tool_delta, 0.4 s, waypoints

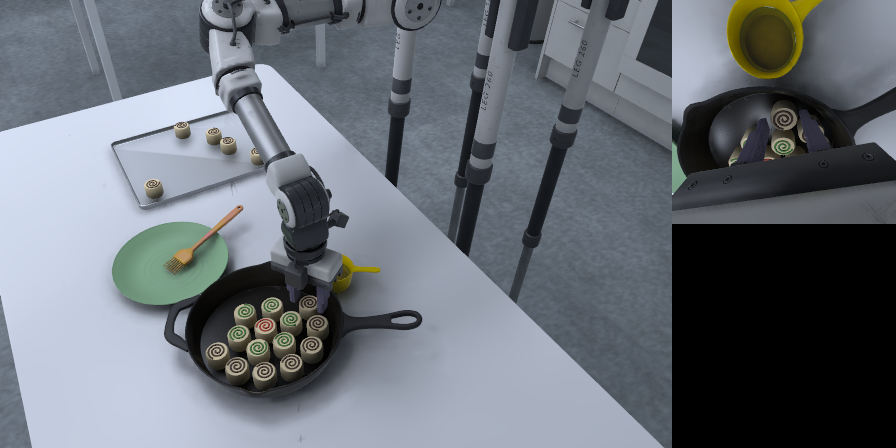R -48 795 660, 0 100 0, 90 0 -45, 44. Base. Camera 1590, 0 68 73, 100 0 0

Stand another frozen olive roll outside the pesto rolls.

R556445455500500500500
